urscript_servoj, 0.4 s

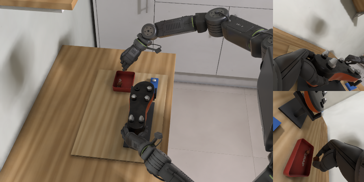R joints 75 58 -93 59 132 -40 -97, 634 -413 94, 41 -14 -90, 41 91 4, 6, tips 13 27 104, 13 52 105, 6 38 53, -8 36 47, -18 35 42. L joints 18 14 -34 93 61 -29 41, 533 -59 107, -1 -97 -26, -100 1 0, 59, tips 13 -5 105, 17 -77 106, 3 -76 106, -10 -75 102, -23 -73 92. Torso joints 715. Base. Camera 408 816 1118, 10 -72 -68, -99 -14 0
servoj([1.3050, 1.0102, -1.6165, 1.0248, 2.3071, -0.7002, -1.7003]) # right
rq_move(237) # right
set_thumb([0.013, 0.027, 0.104]) # right
set_index([0.013, 0.052, 0.105]) # right
set_middle([0.006, 0.038, 0.053]) # right
set_ring([-0.008, 0.036, 0.047]) # right
set_little([-0.018, 0.035, 0.042]) # right
servoj([0.3161, 0.2483, -0.5875, 1.6293, 1.0726, -0.5027, 0.7152]) # left
rq_move(68) # left
set_thumb([0.013, -0.005, 0.105]) # left
set_index([0.017, -0.077, 0.106]) # left
set_middle([0.003, -0.076, 0.106]) # left
set_ring([-0.010, -0.075, 0.102]) # left
set_little([-0.023, -0.073, 0.092]) # left
set_torso([0.715])
set_base([0.000, 0.000, 0.0000])

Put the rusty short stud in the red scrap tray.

servoj([1.2474, 0.9571, -1.5812, 0.9017, 2.3668, -0.7249, -1.8041]) # right
rq_move(255) # right
set_thumb([0.015, 0.044, 0.098]) # right
set_index([0.016, 0.035, 0.099]) # right
set_little([-0.018, 0.034, 0.043]) # right
servoj([0.3159, 0.2479, -0.5874, 1.6306, 1.0715, -0.5037, 0.7163]) # left
rq_move(115) # left
set_thumb([0.014, -0.037, 0.100]) # left
set_index([0.017, -0.062, 0.106]) # left
set_middle([0.003, -0.067, 0.105]) # left
set_ring([-0.010, -0.070, 0.102]) # left
set_little([-0.024, -0.074, 0.092]) # left
